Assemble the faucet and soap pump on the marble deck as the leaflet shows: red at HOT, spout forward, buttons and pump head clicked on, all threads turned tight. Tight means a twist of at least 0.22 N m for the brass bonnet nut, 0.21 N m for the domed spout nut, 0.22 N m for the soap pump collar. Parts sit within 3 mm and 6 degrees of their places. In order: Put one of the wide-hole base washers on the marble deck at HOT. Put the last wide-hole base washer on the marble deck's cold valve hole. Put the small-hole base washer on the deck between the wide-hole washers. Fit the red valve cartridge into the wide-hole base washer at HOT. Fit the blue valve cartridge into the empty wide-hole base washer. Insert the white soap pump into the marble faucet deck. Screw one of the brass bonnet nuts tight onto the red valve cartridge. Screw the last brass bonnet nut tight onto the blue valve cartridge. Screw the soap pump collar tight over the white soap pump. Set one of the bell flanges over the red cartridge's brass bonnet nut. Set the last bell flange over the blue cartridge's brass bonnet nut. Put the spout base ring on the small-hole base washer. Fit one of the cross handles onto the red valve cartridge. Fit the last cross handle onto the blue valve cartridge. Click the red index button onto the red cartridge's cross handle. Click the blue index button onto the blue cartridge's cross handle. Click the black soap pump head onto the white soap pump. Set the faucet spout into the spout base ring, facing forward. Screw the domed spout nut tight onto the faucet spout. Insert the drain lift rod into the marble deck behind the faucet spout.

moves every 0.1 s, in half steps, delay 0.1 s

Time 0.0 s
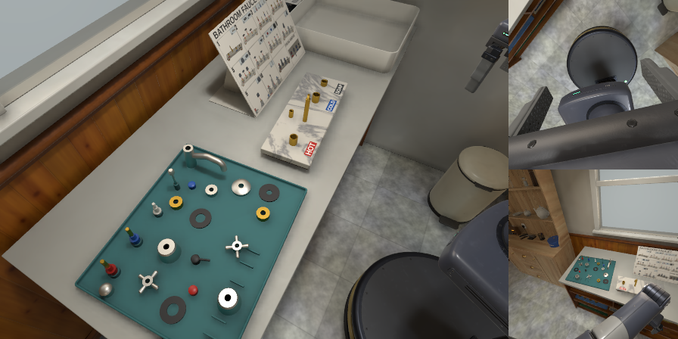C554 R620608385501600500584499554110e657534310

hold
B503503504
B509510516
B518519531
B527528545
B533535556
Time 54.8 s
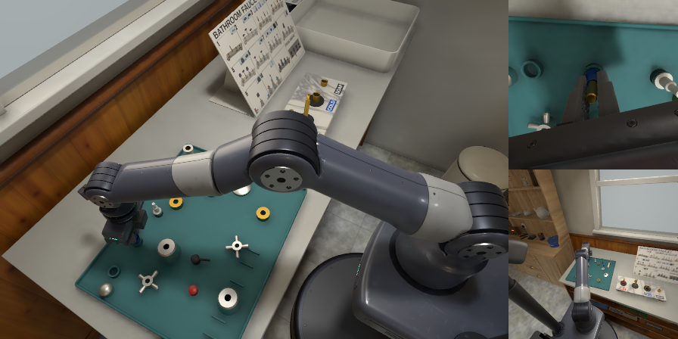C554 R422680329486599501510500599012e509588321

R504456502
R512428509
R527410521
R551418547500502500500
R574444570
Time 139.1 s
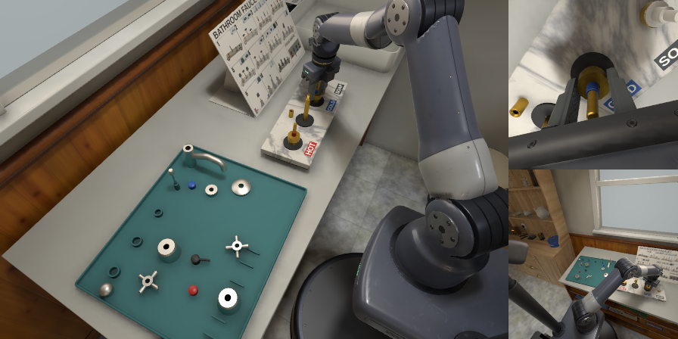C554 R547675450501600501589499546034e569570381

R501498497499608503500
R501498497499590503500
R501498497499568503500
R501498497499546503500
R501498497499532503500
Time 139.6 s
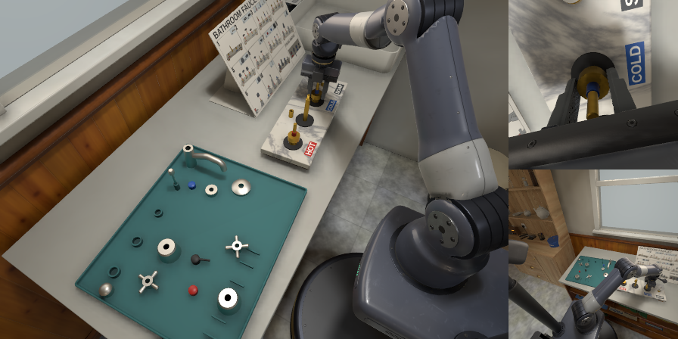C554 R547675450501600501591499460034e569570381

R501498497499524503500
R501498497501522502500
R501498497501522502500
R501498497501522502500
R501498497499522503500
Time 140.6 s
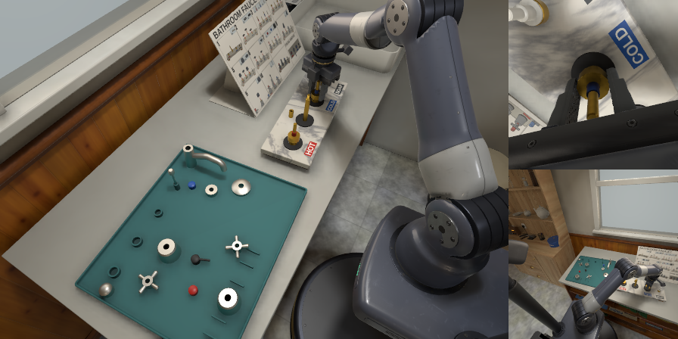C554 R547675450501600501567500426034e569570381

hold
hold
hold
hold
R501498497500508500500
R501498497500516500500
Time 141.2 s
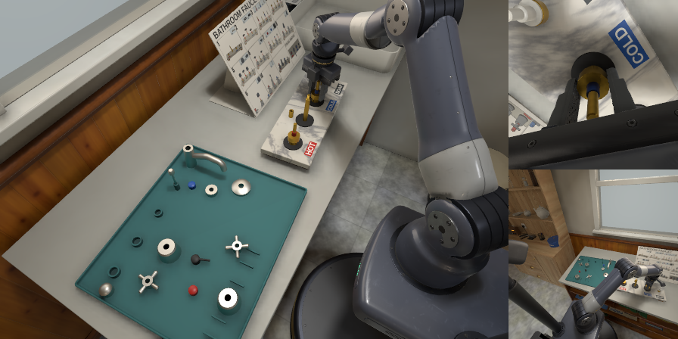C554 R547675450501600501567500425034e569570381

R501498497500512500500
R501498497500506500500
hold
hold
R502498499500502500514
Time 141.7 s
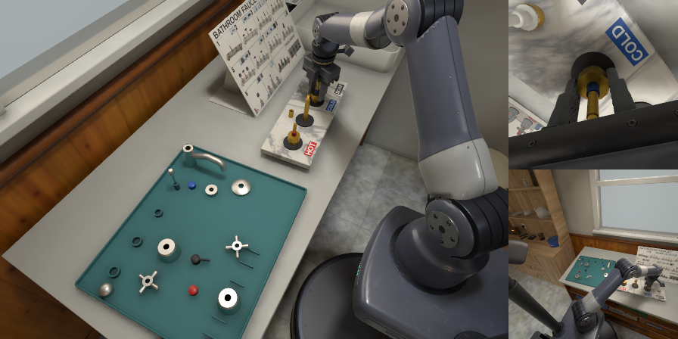C554 R547675450501600501562500421034e569570381

hold
hold
hold
R501488497
R501468497
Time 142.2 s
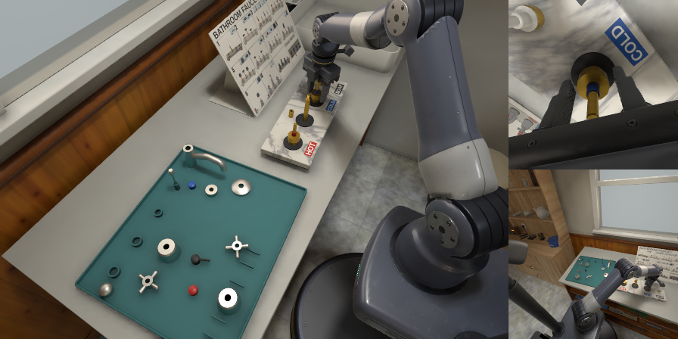C554 R548675450501600501561500421048e569570381

R499450498
R500440500
R501428497
R500420493500496500500
R489420474500488500504
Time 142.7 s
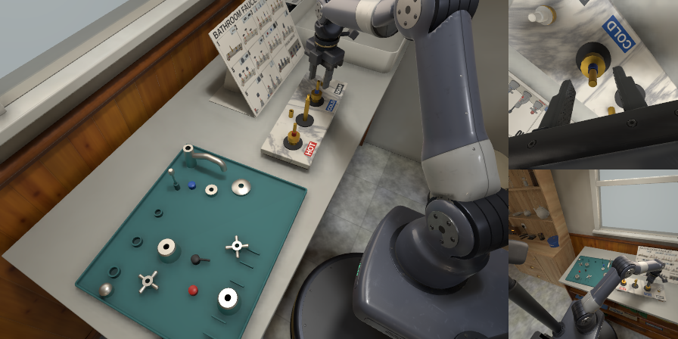C554 R547659450501600501561500421048e571564377

R472428440500480500500
R454452411500472500500
R442488397500468500500
R433516394498466501500
R427524397498466501500
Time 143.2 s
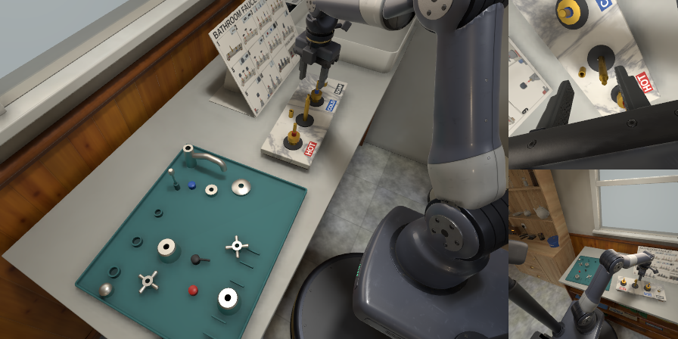C554 R536647430501600501578500438052e570552361

R421524402498464501500
R417524407498462501500
R414524409500462500500
R410522411500462500500
R409524412498462501500
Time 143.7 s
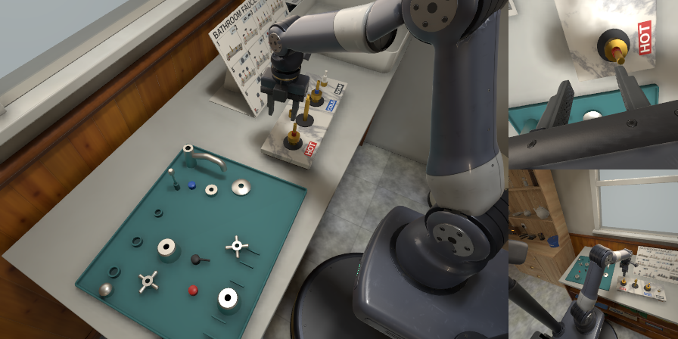C554 R513654404501600501595500468052e561548350

R408524415498462501500
R406524419498464501500
R402524421498464501500
R400524422498464501500
R401526423498466501500
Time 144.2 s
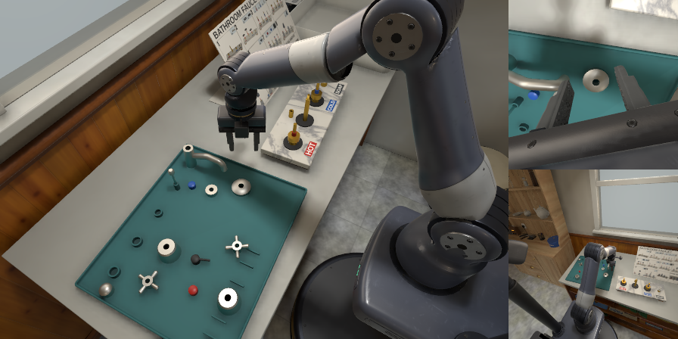C554 R487661381501600500600499504052e547552343

R413540431498470501500
R428560445501474502500
R450568462501482502500
R478556483498492501500
R496536498
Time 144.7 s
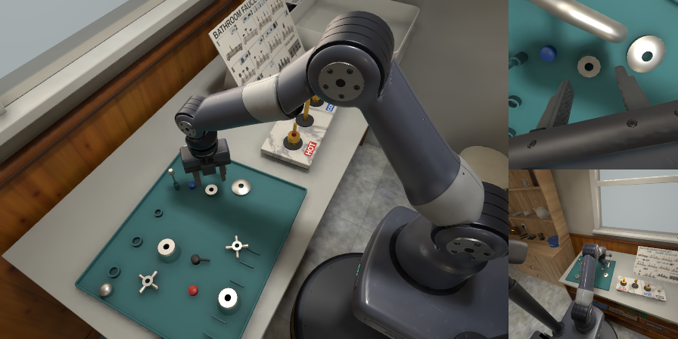C554 R467676366501600500596499527052e530563339

R501514502
hold
R503498501501500502500
hold
hold
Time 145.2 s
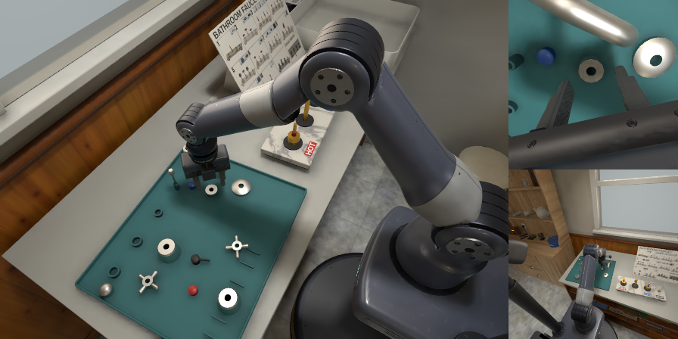C554 R467679366500600500596500527052e528566340

R501518502500502500500
R499538503
R499540503500502500500
R500528500
R502514499
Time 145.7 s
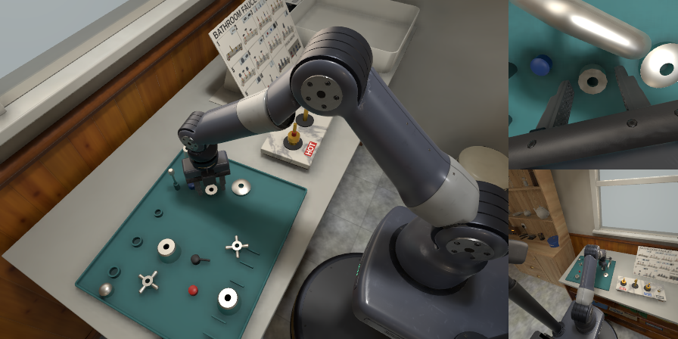C554 R467686366500600500597500526052e526569341

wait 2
R503498501
R503498501500500500460
R503498501500500500460
R502498499500500500460
R502498499500500500460
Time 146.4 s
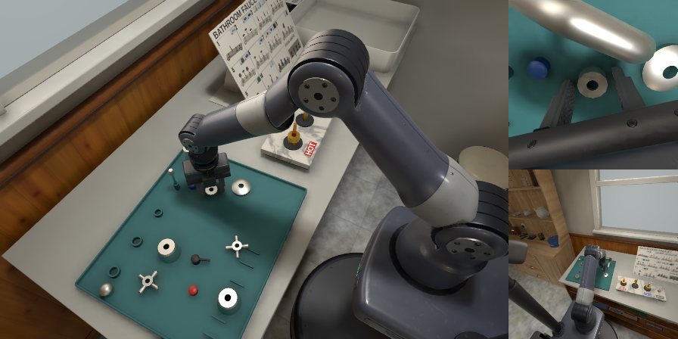C554 R467687366500600500597500526042e525570341

R503498501500500500467
hold
R503496501
R502476499
R503452501
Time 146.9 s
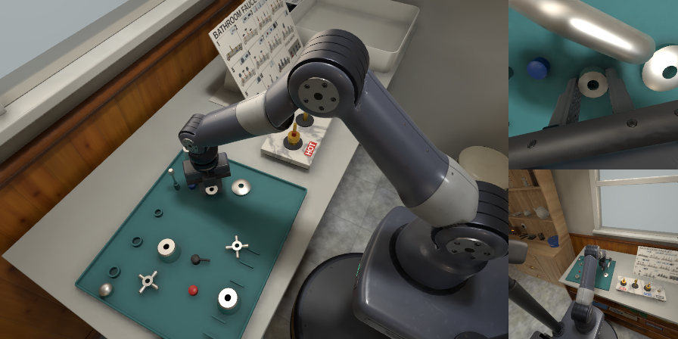C554 R467687366501600500597499526032e525570341

R510420508500494500500
R521400520500488500500
R544408546498484501500
R567434574500484500500
R582460591500482500500
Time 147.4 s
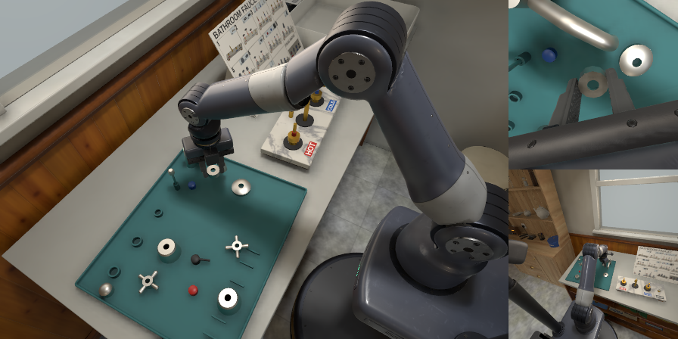C554 R471667372500600500594500533032e535560340

R585478594500480500500
R586486598502480499500
R586486598502480499500
R588484599502478499500
R587484597502478499500
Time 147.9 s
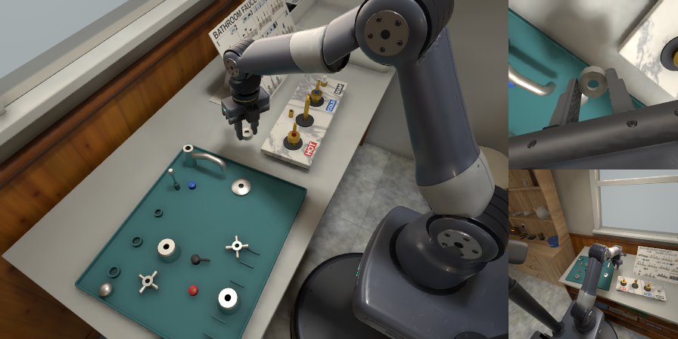C554 R494660398500600500587500550032e548555350

R586486598500478500500
R586486598500478500500
R587484597502478499500
R586484595502478499500
R586486598502480499500
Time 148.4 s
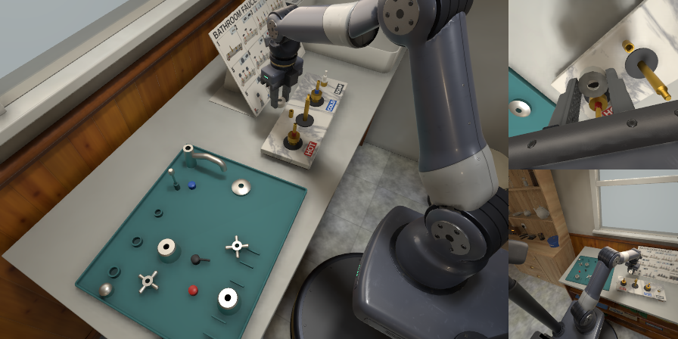C554 R518656425500600500574501567032e559556362

R586486598502480499500
R585484596502480499500
R585484596502480499500
R585488596500482500500
R584496595501484502500
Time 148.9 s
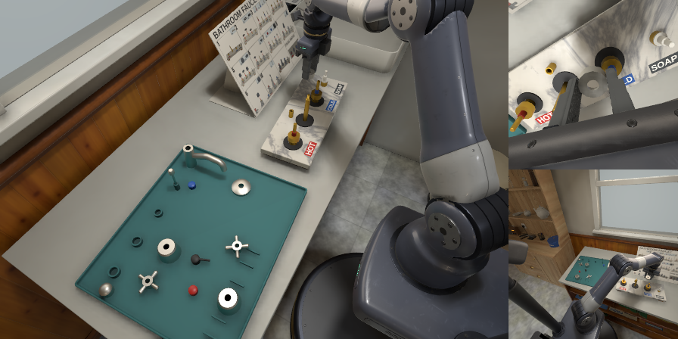C554 R541652452500600500560500580032e568565376

R570528579503486501500
R554556561502488499500
R528562532
R508550509
R499526498
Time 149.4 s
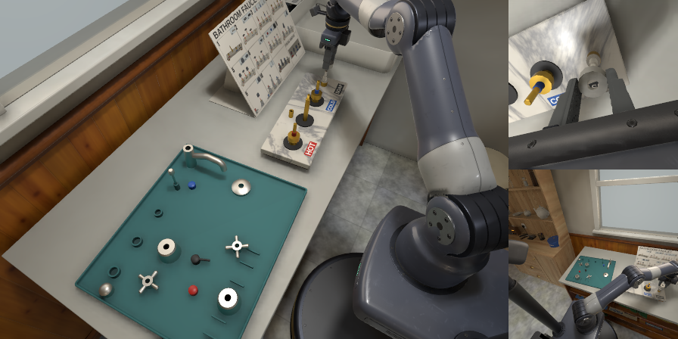C554 R558661471500600499550501586032e575581390

hold
hold
hold
hold
R498498497
R497498495
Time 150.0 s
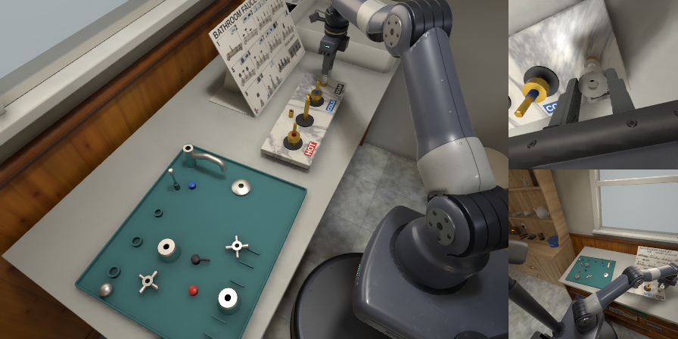C554 R558665471500600500550500586032e575582391

hold
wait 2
R502500499
R502502499
R502504499503500501500
R501508497
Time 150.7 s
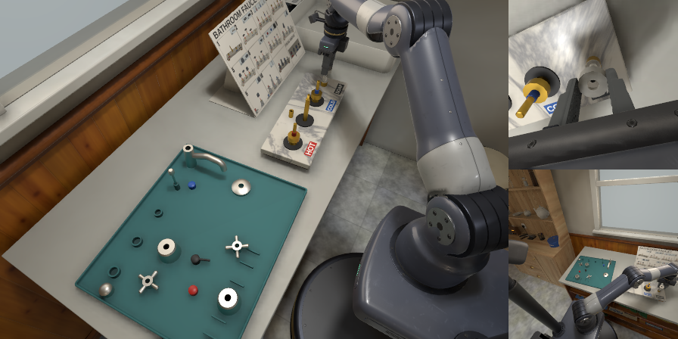C554 R557665471500600500550500586032e575582391

R501508497
R501510497
R502510499
R502508499
R501508497
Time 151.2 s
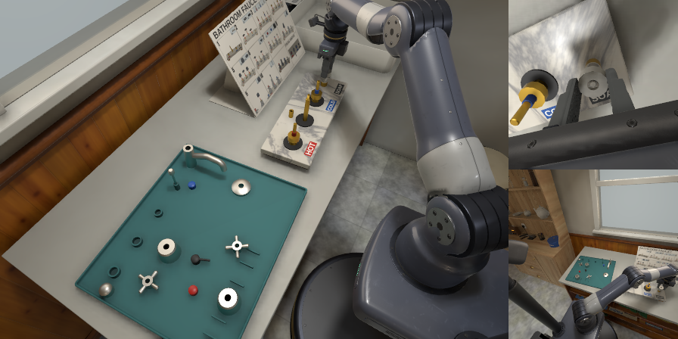C554 R557668471500600501550499586032e575583391

R501510497
R499510498
R499510498
R501508497
R502508499
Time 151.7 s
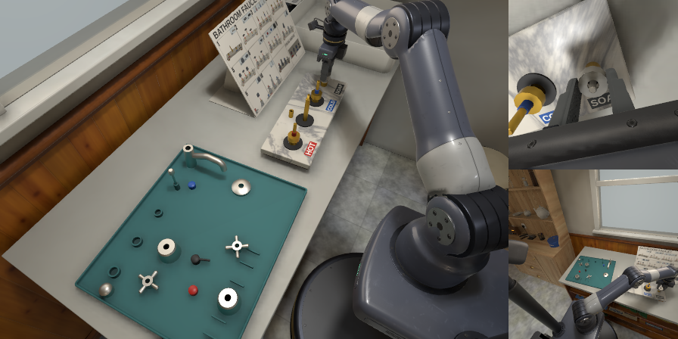C554 R557671471500600501550499586032e575584392

R502510499
R501510497
R501508497
R500508500
R500508500
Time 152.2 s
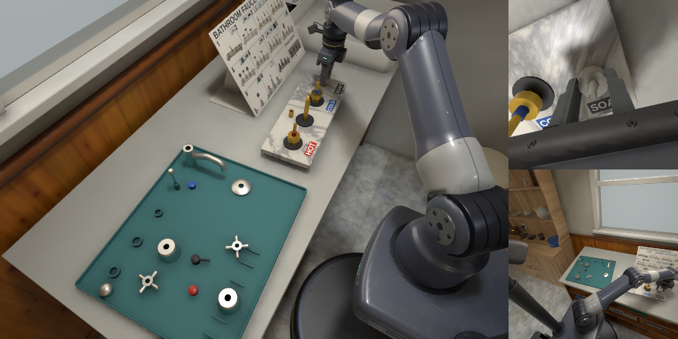C554 R557674471500600501550499586032e574585392

R501506497
hold
R500504500
hold
hold
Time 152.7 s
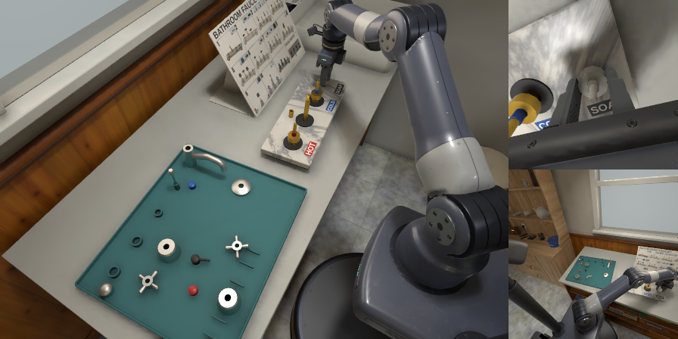C554 R557676471500600501550500586032e574586393

R500502500500546500500
R500502500498592501500
R500502500498608501500
R501502502498610501500
R501502502499610503500
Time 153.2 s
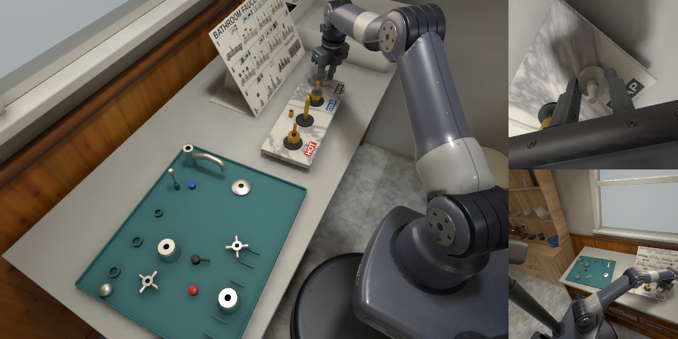C554 R557676471500600500592500539032e574586393

R503502501499610503500
R503502501499610503500
R503502501499612503500
R503502501501612502500
R503502501501612502500
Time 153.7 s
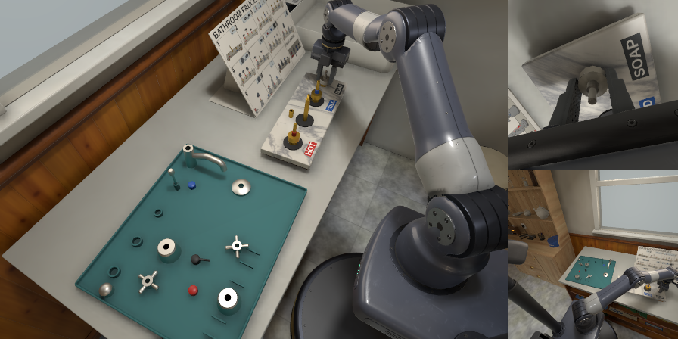C554 R557676471500600500580500440032e574586393

R504502500501610502500
R504502500501610502500
R504502500499612503500
R504502500498612501500
R503502498500610500500
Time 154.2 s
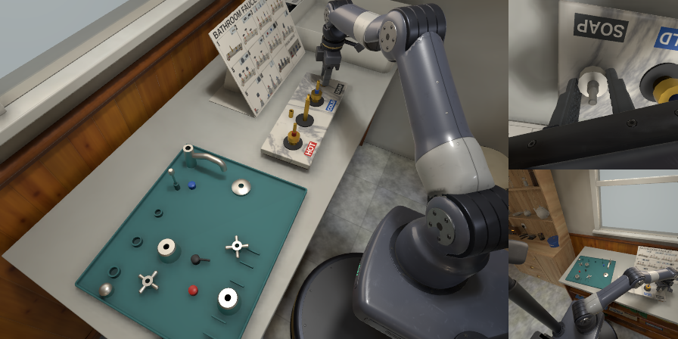C554 R557676471499600501489500401032e574586393

R503502498498612501500
R503502498498612501500
R503502498498604501510
R503502498498566501500
hold
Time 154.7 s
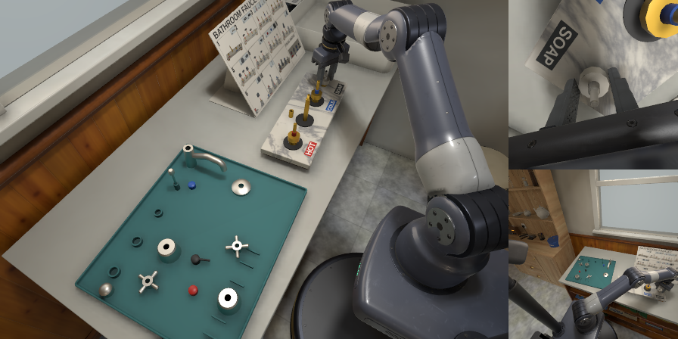C554 R558676471500600501412500453042e574586393

hold
R501498497500492500500
R501498497500450500500
R501498497502406499500
R502498499502388499500
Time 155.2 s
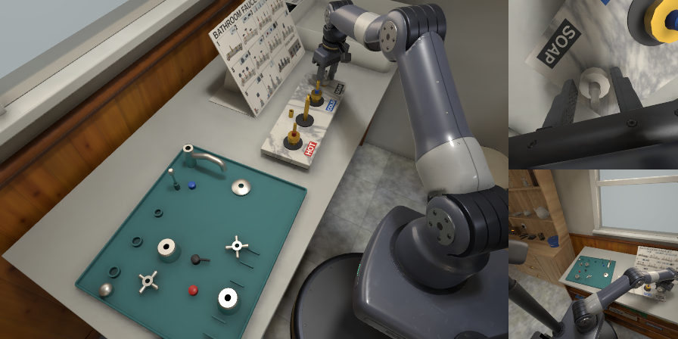C554 R558676471499600500424500435042e575586393

R502498499502384499500
R500498500502384499500
R499498498502382499500
R499498498502382499500
R501498497502384499500
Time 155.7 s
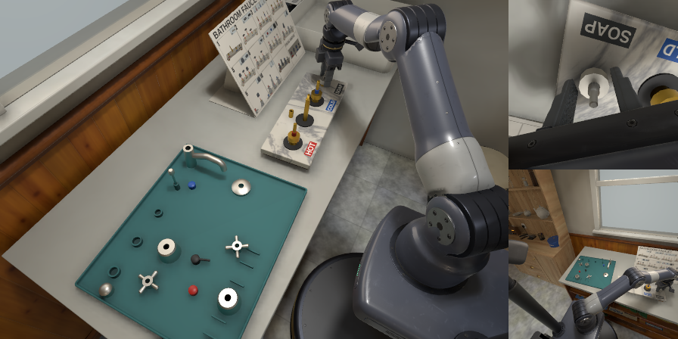C554 R557676471500600501523501403042e574586393

R502498499502384499500
R502498499502382499500
R499498498500384500500
R499498498502384499500
R501500497502382499500
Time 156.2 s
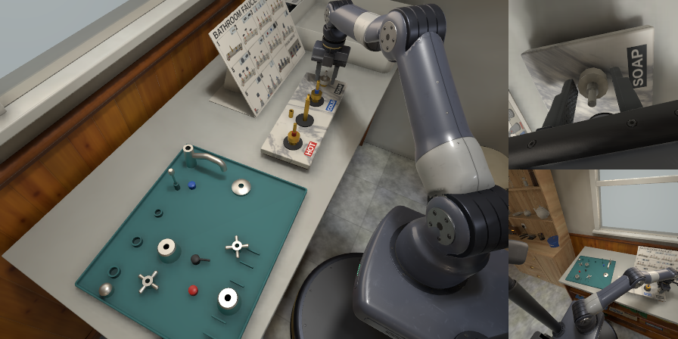C554 R557676471499600501597501477042e575586393

R501498497501384497500
R501498497502382499500
R499498498502382499500
R502498499502382499500
R501498497502382499500
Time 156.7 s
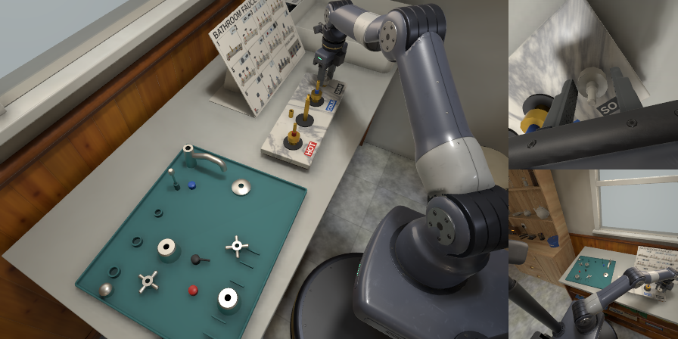C554 R557676471500600501564500577042e574586393

R501498497502384499500
R501498497502386499500
R501500497502384499500
R502498499502382499500
R502498499502384499500
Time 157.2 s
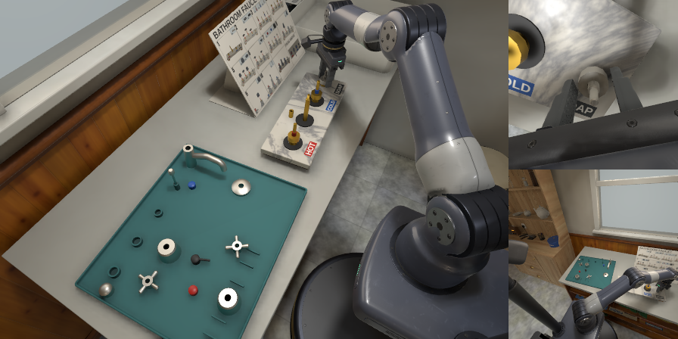C554 R557677471499600501459499591042e575586393

R501498497502384499500
R501498497502384499500
R500498500502392499460
R500498500502432499460
R501498497500476500461
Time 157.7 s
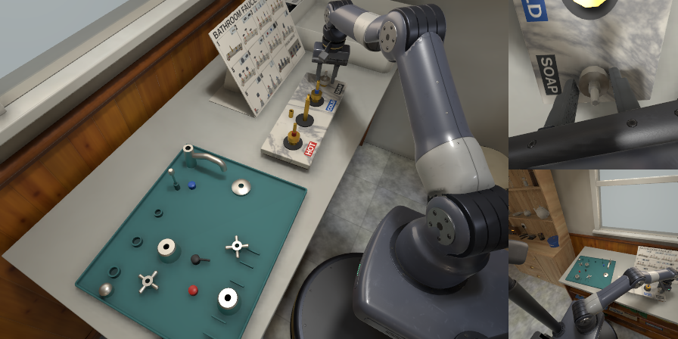C554 R557676471500600500401500512035e575586393

R502498496
hold
hold
R502498496500550500500
R502498496500600500500
R502498496498618501500
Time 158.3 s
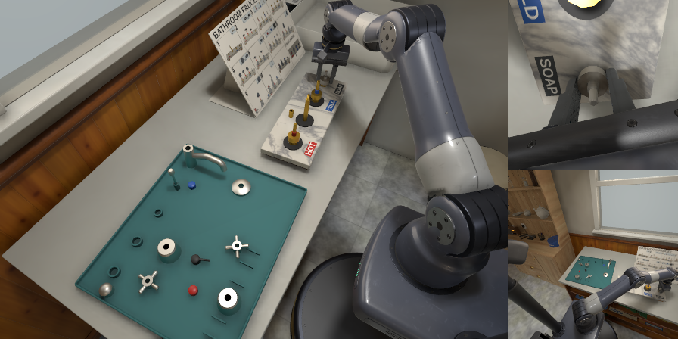C554 R557676471500600501405500532033e574586393

R502498496498620501500
R501498497498620501500
R501498497498618501500
R501498497499616503500
R501498497499618503500
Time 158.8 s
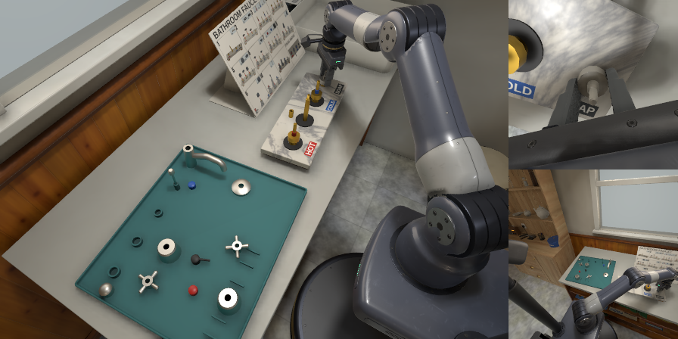C554 R558677471500600501487499599033e574586393

R502498499498616501500
R502498499498618501500
R500498500498618501500
R500498500498618501500
R500498500499616503500
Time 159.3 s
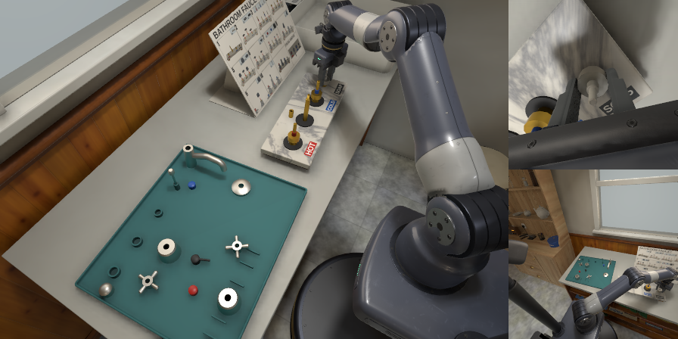C554 R557677470500600501583499556033e574586393

R501498502499618503500
R503498501499618503500
R503498501499618503500
R503498501501618502500
R503498501501618502500
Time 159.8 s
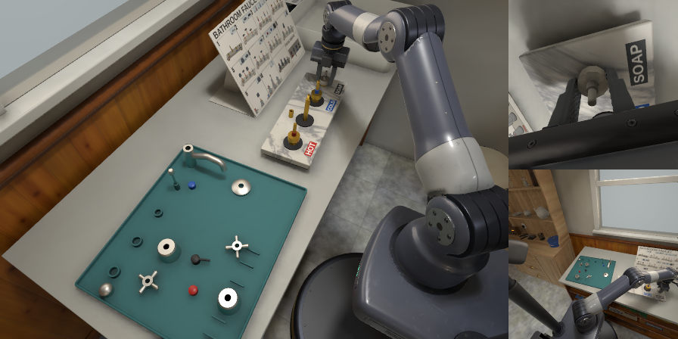C554 R557677470500600500587500451033e574586393

R503498501501618502500
R504498500501618502500
R504498500500616500500
R504498500498618501500
R504498500498620501500
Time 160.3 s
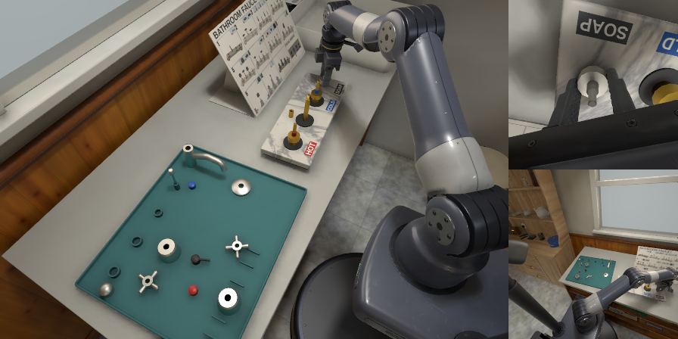C554 R557677471500600500495500400033e574586393

R504498500498616501500
R505498497498616501500
R505498497498610501510
R505498497498570501509
hold
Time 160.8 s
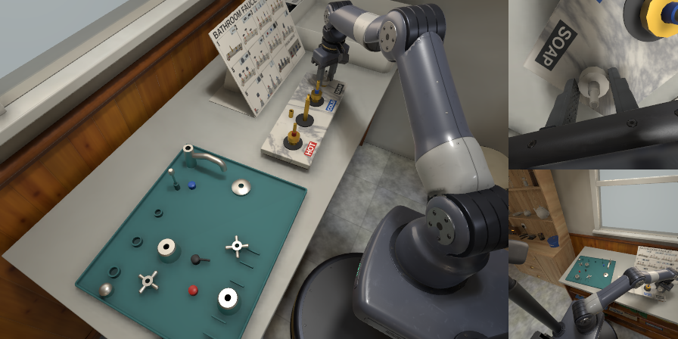C554 R558677471499600501411500454042e574586393

hold
R499498498500492500500
R499498498502450499500
R501498497502406499500
R501498497502386499500
